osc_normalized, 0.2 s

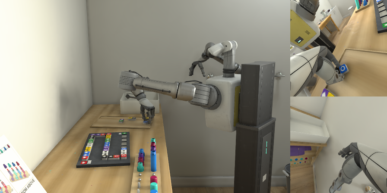R 547 -424 1060, 0 0 -100, 100 0 0, 104, tips 9 -10 133, 25 112 135, 7 113 135, -11 113 131. L 526 173 823, 0 0 -100, 100 -2 0, 11, tips 15 -31 134, 17 -68 135, 7 -47 78, -11 -43 69. Base. Camera -694 1424 1349, 69 -70 -20, -72 -70 -2

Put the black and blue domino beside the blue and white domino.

[0.000, 0.000, 0.000, 0.000, 0.000, 0.000, -1.00, 0.000, 0.000, 0.000, 0.000, 0.000, 0.000, 0.000, 0.000, 0.000, 0.000, 0.000, 0.000, -0.005, 0.000, 0.014, 0.000, 0.000, 0.000, 1.00, 0.000, -0.012, -0.004, 0.000, 0.012, -0.001, 0.001, -0.001, -0.009, 0.000, 0.000, -0.012, 0.000, 0.000, 0.000]
